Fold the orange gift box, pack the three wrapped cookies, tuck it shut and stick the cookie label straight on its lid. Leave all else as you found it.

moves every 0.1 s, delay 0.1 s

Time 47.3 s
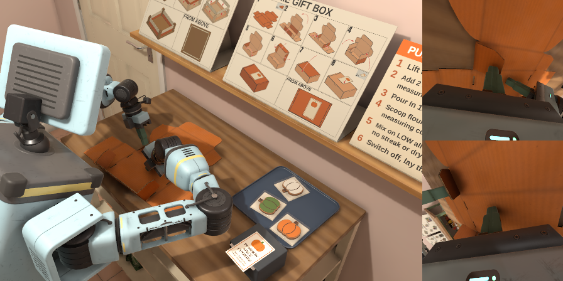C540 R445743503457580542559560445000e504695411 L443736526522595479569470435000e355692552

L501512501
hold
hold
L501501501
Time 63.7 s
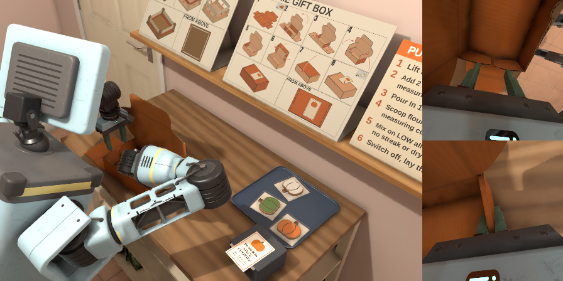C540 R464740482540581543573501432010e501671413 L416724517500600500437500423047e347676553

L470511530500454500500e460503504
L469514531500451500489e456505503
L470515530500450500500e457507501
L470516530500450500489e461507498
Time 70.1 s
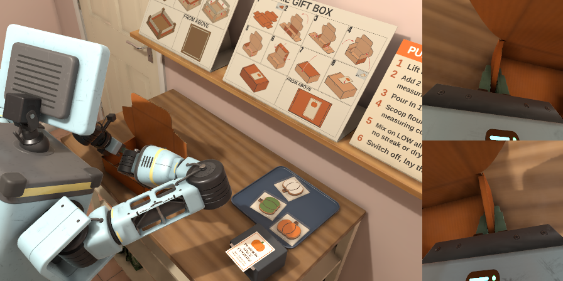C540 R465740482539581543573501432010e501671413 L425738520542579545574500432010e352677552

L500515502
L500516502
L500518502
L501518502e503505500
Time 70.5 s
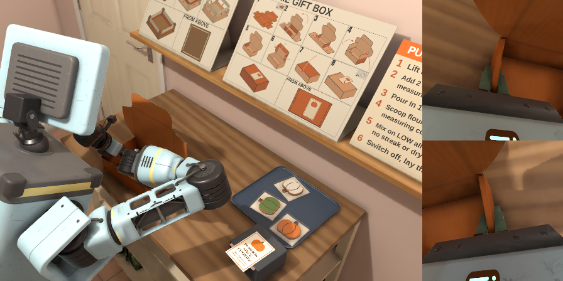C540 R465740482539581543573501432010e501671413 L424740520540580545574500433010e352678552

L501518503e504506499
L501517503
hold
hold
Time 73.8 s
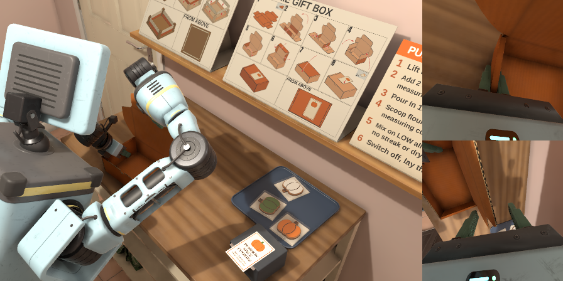C540 R468684500527591531561459567059e492653419 L424740520539581543574500433009e352677552

R498498499
R498498498500500500480
R498499498
R499499499500500500473
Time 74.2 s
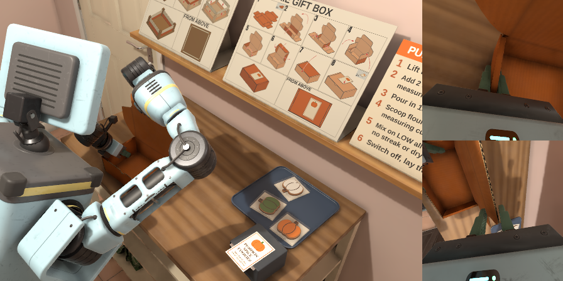C540 R467682498527591531561459567025e492652418 L424740520539581543574500433009e352677552

hold
hold
hold
hold
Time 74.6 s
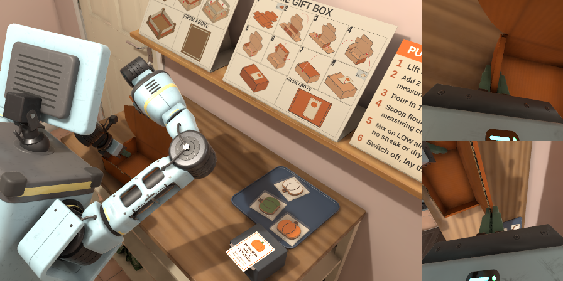C540 R466683498527592530561460568002e492652418 L424740520539581543574500433009e352677552

R503500502507501494500
R503502502513501488500
R503504502518501484500
R503506502520501481500e503496488
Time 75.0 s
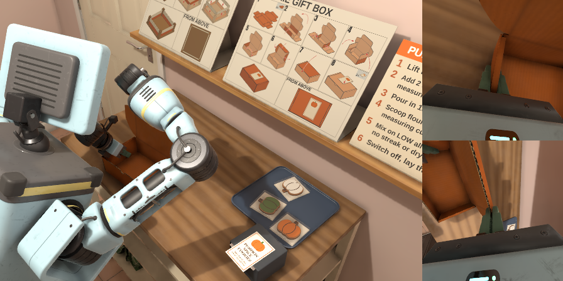C540 R466684498538581544555442560002e493653415 L424740520539581543574500433010e352677552

R503507502521501480500 L501509503
R503508502520502480500
R502508501519502481500
R501508500519502482500
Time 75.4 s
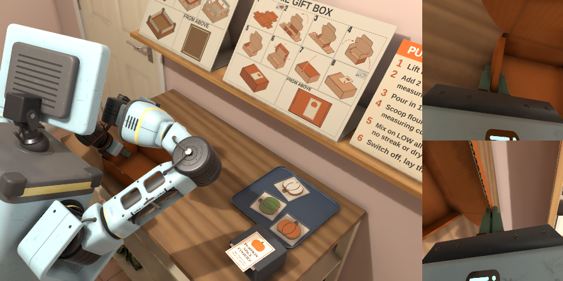C540 R466687498557551565534414538002e494653413 L424740520539581543574500432009e352677552

R500511499518502483500
R499514498515502485510
R498521497509502491506
R497527497504501496531e495511518
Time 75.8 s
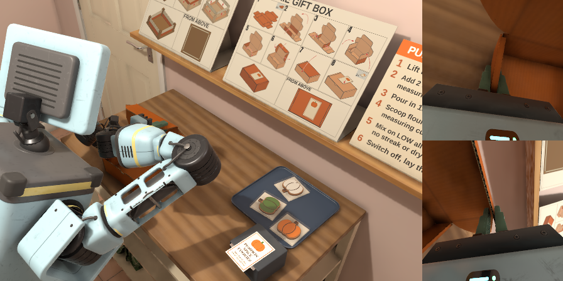C540 R465691497565519573514402514011e494657419 L424740520539581543574500432010e352677552

R498530498
R500531500
R501519502 L501509503
hold
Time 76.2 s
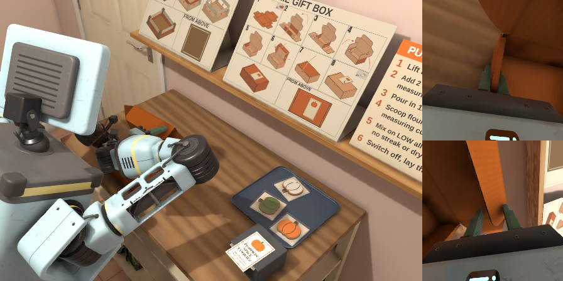C540 R464699496565518573513402513043e493660424 L424740520539581543574500432009e352677552

hold
R501506501
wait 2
R499499497494501504500
R496492491490501508500
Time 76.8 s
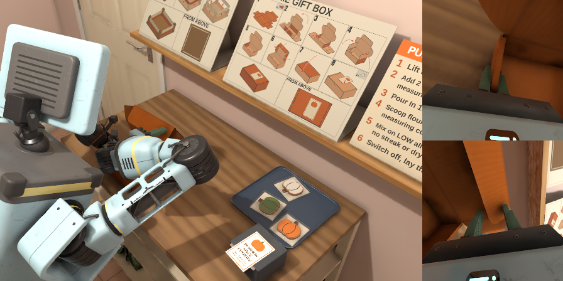C540 R464699496565520573514402514043e493660423 L424740520539581543574500432009e352677552

R498484484487500512500
R505481477485500514504
R518483468487501515500e516490444
R529490462491504518510
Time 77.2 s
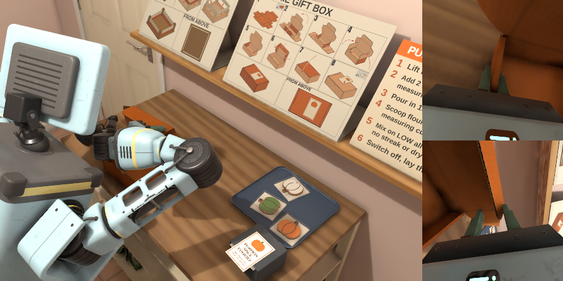C540 R464692487561544566530410532046e497655407 L424740520539581543574500432009e352677552

R528501459496511527500 L501506503
R522512461501520536514 L501501503502500499503
R519518466505527539500e509522455 L501490503
R521521471507531537514e506523459 L500477501502500498514
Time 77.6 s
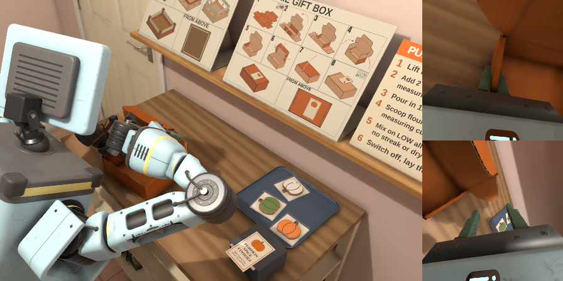C540 R475694470548570554571434523066e504663383 L424740520539581543574500433013e352676552

R525525481508535532500e505522471 L494462495498500499500
R529529491509538527510 L488452491494503501508
R530531499508539522500 L482457498494515502500e453481501
R531530503507539518509 L479467506496528503507e434492502
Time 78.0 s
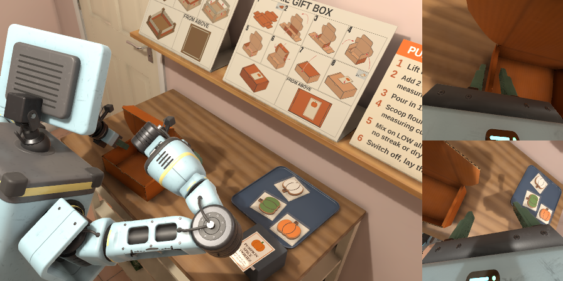C540 R487705463537583541592474471089e505672374 L421723518541583538571497429033e340667552

R532526505506535514500 L479476512498533503500e431503500
R534523504505529511500 L482483513500533502500e441511497
R536520504505525509507 L484487513501533501506e451514494
R540516504504518506500 L484489513501533502500
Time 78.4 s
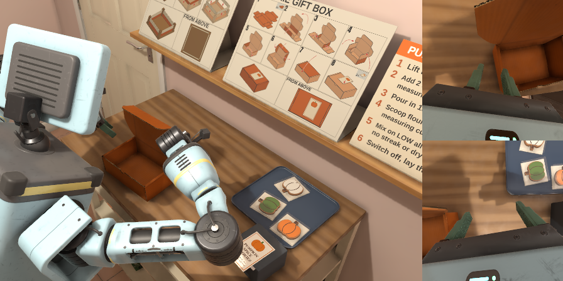C540 R501716465537588530570495429105e506678375 L413714523550586514531498405045e314670551

R542511505503511502500 L484488514501533502500
R544507505502507499500 L484488514502533502506
R546507505501505498500 L483488514502534502500e487518499
R550507505501505498500 L482488515502537502500e496524503
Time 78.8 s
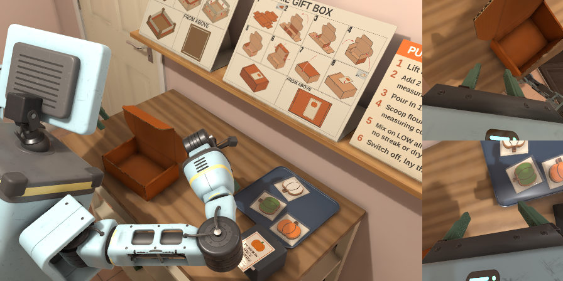C540 R519720467539588527557500418105e507681375 L406708529549587491482500402052e304677549

R554508506501506498500 L482489516501536502505e504519504
R559508507501506498500 L484490514501532502500
R562509506502506498500 L488492510501525501504
R562508506502506498500e501501518 L494496504501513501500
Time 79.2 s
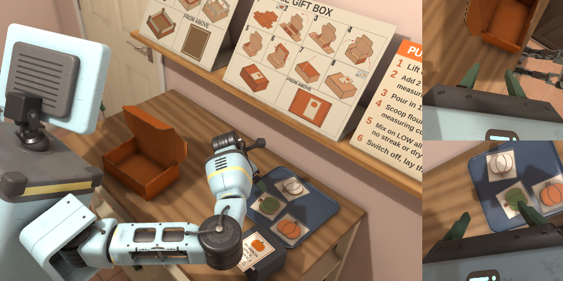C540 R543724469543587525550500413105e508683380 L398703536537588470438500422060e306682551

R555507506502505497500
R540504505501504498500 L500500500
R523503503
hold
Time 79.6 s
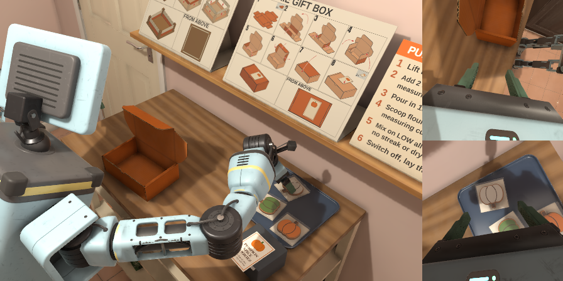C540 R564727471547585523543500410105e508684388 L397703536534589468432500426061e306682551

R501499501501500499500
hold
R500500501500500499500
hold
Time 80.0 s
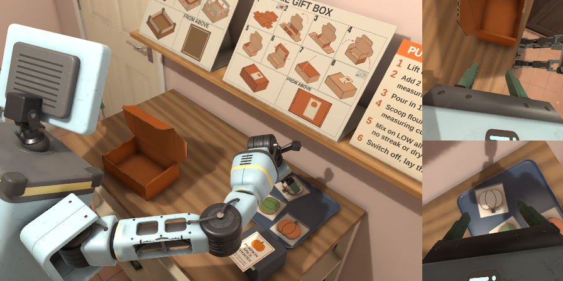C540 R565727472548585523543501410105e508684388 L397703536534589468433500426061e306682551

hold
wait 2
R499499500 L499499499
hold
hold
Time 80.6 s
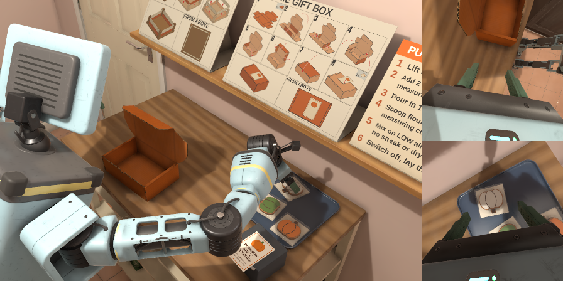C540 R565726472548585523543500410105e508684388 L397702536534589469433500426061e306682551

hold
R505510503
R510520507500499500500
R512527509
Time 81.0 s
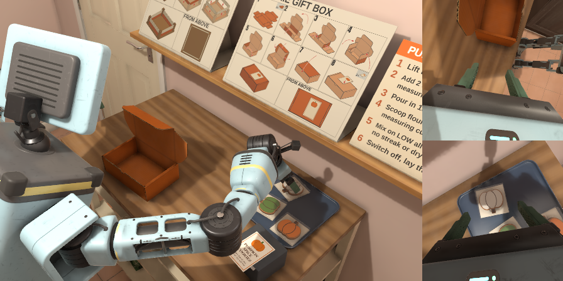C540 R566729473548585523543500410105e508686390 L397702536534589469433500426061e306682551

R512527508500499500500
R510523506 L499500500
R508517504
R504509502
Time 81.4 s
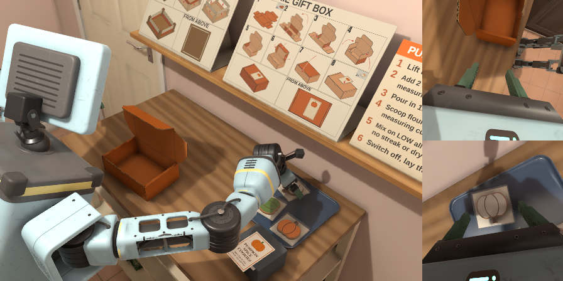C540 R571740476547585524544500410105e507690395 L397702536534589469433500426061e306682551

R501503500500500500478
R500500500
hold
hold
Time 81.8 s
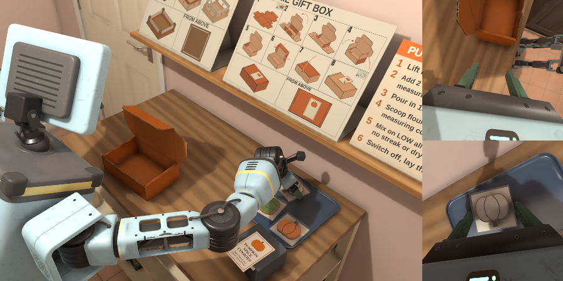C540 R572741476547585524544500410089e507691395 L397702536534589469433500426061e306682551

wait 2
R499489500500500500490
R495477498
R481465492500499500500e501482479 L500500500
R466460486500498500500e501478468
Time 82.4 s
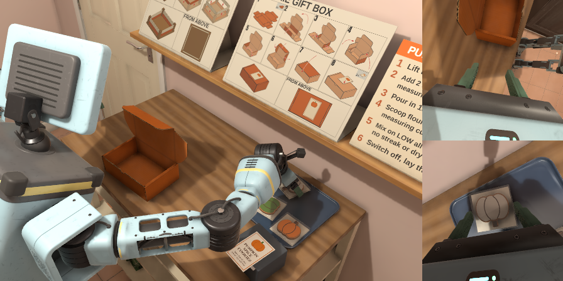C540 R570735475547585524544500410089e508687392 L397703536534589468433500426061e306682551

R450468483499496501500
R440480484499494502500
R436490485498494502500
R434492486498493502500
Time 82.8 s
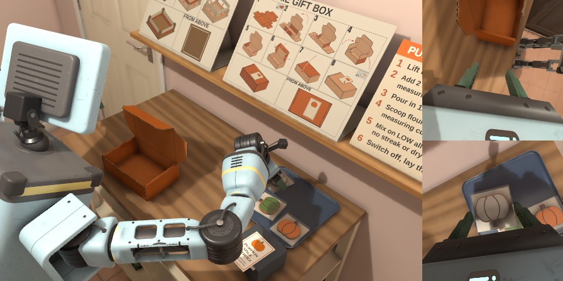C540 R548723469545585526550500414089e507682377 L397703536534589468433500426061e306682551

R434492486498493502500e497495479 Le500500499
R434492485499493503500e496492483
R434493486498493503500
R433493489498492502500
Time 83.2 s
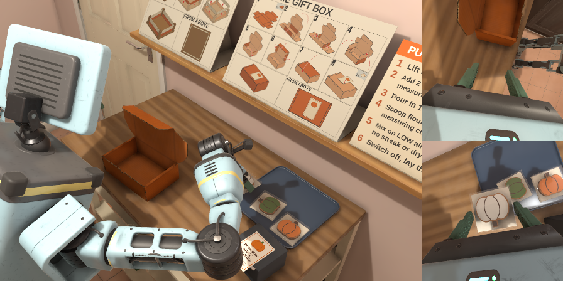C540 R520719462540587529559500419089e506680369 L397703536534589469433500426061e306682551

R433494496498492502500
R432495503498492503500
R432496509498492503500e503486532
R433498513498492502500e502483541
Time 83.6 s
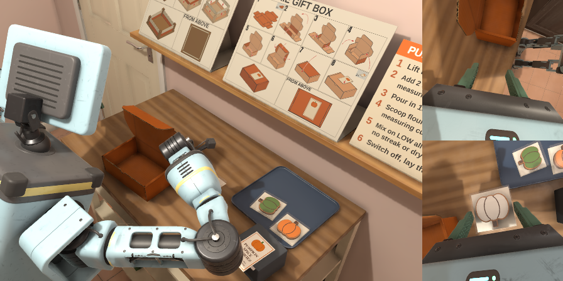C540 R491717461534588532568500426089e506676377 L397702536534589469433500426061e306681551

R436499521500493501500e498485555
R440502530501494500500e493486565
R446504540502497499500e485487574
R452506546503499498500e478492575
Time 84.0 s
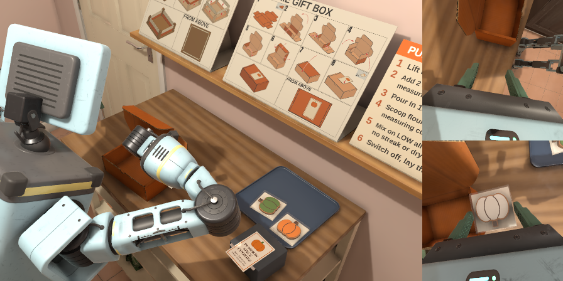C540 R465717472531588535574500433089e503669404 L397703536534589469433500426061e306681551

R455506549503499498500e473496570
R458506546503499498500e469498562
R468505536503500498500e473497545
R479503524503500498500
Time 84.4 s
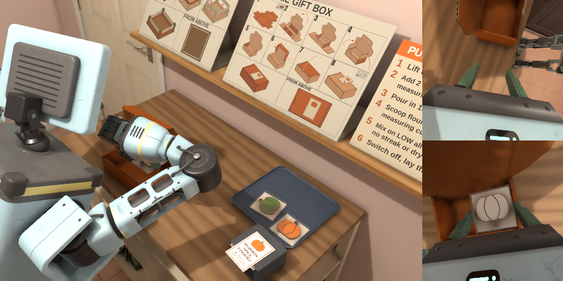C540 R446719492534586538575500433089e491668431 L397703536534589469433500426061e306681551

R490501512
hold
hold
hold
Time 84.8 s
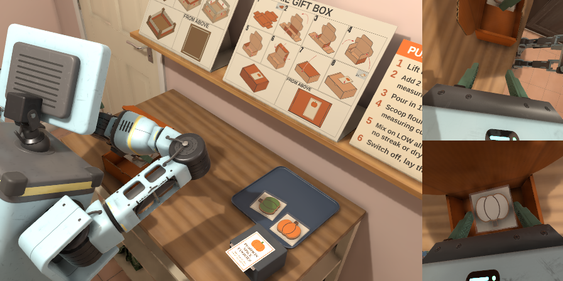C540 R442720496536585540574500433089e489668434 L397703536534589469433500426061e306681551

R500508500
R499517501
R499529502
R498537502
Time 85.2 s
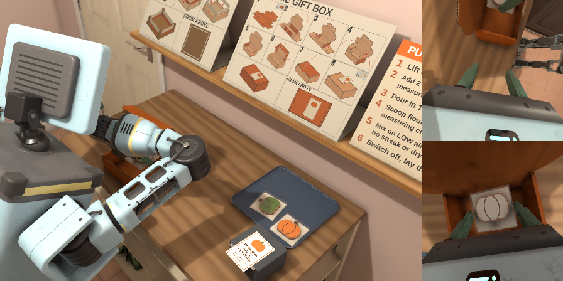C540 R442725496535585540575500433089e489672436 L397703536534589469433500426061e306681551

R498536501
R499528501e500514504
R500520501e499509503
R500514500e499506502
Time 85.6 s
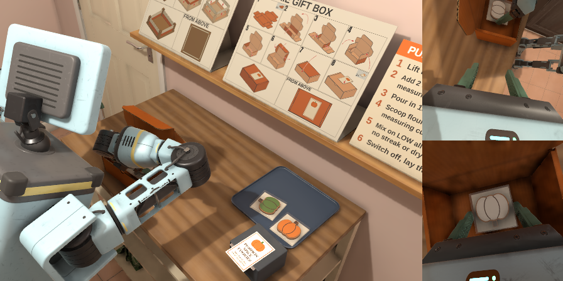C540 R441739497535585540575500433089e489679438 L397703536534589469433500426061e306682551

Re501504500
R500502500500500500515
hold
hold
